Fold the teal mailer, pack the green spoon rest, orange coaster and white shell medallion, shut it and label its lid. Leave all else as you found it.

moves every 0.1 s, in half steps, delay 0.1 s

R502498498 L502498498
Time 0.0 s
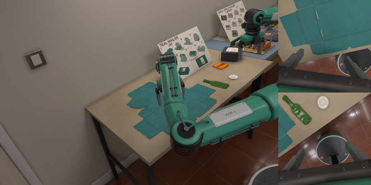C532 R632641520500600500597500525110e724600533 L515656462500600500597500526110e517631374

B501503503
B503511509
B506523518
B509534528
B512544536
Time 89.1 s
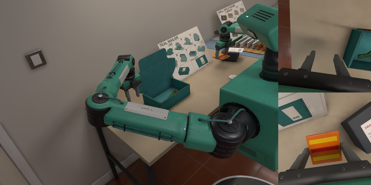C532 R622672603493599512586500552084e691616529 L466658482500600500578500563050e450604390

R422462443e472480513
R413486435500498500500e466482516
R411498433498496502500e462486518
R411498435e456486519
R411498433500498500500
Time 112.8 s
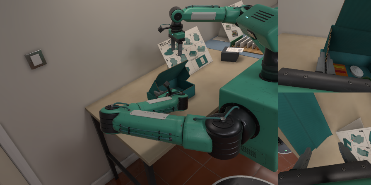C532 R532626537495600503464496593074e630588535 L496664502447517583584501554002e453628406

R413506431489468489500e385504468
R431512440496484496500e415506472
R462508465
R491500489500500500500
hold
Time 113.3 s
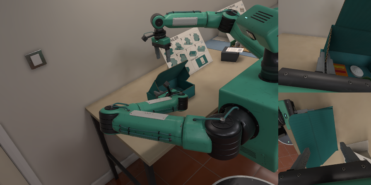C532 R514627524503600496445505584082e605588528 L496664502447517583585502553002e453628406

hold
hold
R502504496
R506526485500498500500
R509550473
R514564469
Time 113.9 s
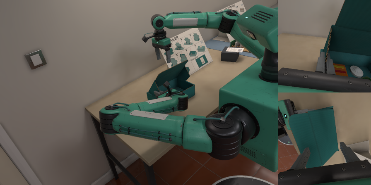C532 R514630522503600496445505583082e605589529 L496664502447517583584501554002e453628406

R518566470e514526516
R517566478e513524514
R512572485
R504572496
R500560502502498502500
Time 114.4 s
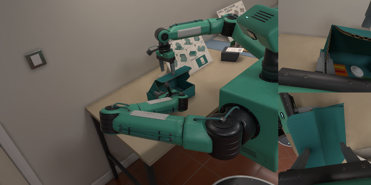C532 R518647516503600495445506583081e608596533 L496665502447516583584501553002e453628406

R502538500
hold
hold
hold
R500500502502500500474
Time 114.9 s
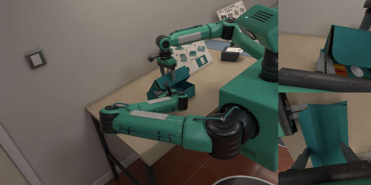C532 R518655516503600495444506583082e608600534 L496664502447517583584501554002e453628406

hold
R500498502
hold
hold
hold
L504498498504502500520
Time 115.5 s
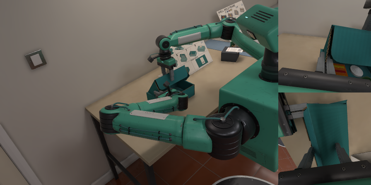C532 R517655516503600496444505583057e608600534 L496664502447517583584501554002e453628406

hold
hold
hold
L500498498500500500500
hold
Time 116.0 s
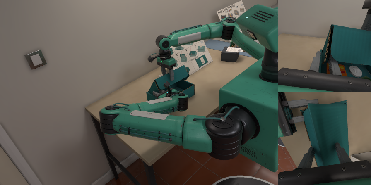C532 R517655516503600496444505583057e608600534 L496664502447516583585501553022e453628406

hold
hold
L515496478
L541488442498498498500e504502504
L564486419487496490500e508496515
L580490417470496480500e511496525
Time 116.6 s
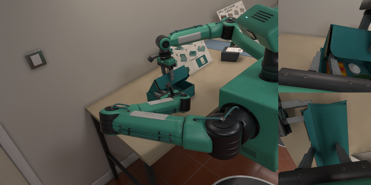C532 R517655516503600496444505583057e608600534 L500663497447517583584500554022e453628405

L579516443459498475517e516504536
L568556484457500473500e527526545
L557586515461500473535e529540546
L545594529465500476500e530546540
R502506496505500505500 L526580533472500483528e519540524
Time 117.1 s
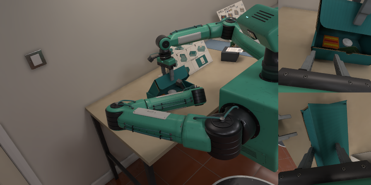C532 R517655516503600496444505583057e608600534 L518673487453553571584500555060e458632415

R507516489517500512500 L502556534485500490500e511528509
R510526485526500517500 L491530527496500496504
R512532483530500520500
R512534483532500520500e518488502
R512536485532500520500e510486499
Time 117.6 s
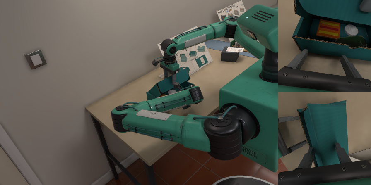C532 R519659514492599512445485582056e612598535 L520686494458566563583500555091e461639419

R510536487530500522500
R507536489530500522500
R507526491511500507500 L500500500
R505510493478500483500
R507500491455500469500
